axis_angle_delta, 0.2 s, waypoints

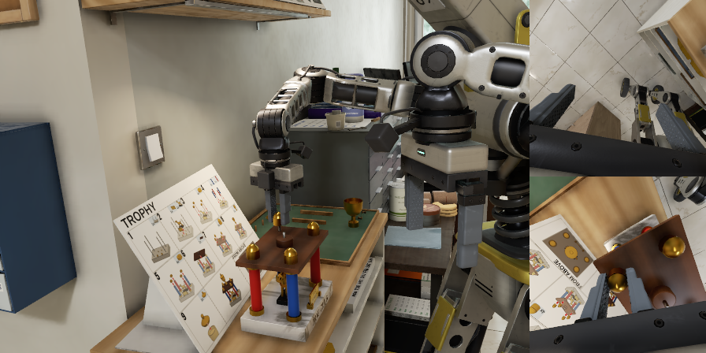R 448 -133 181, 0 -1 -100, -65 76 0, 24. L 342 344 305, 0 0 -100, 0 -100 0, 110. Base. Camera 629 843 535, -15 -96 -25, -98 17 -6

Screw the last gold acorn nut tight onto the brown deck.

right position: 0.0 0.0 -1.1; gripper: 1.6
left position: 0.0 0.0 0.0
base: 0.0 0.0 0.0
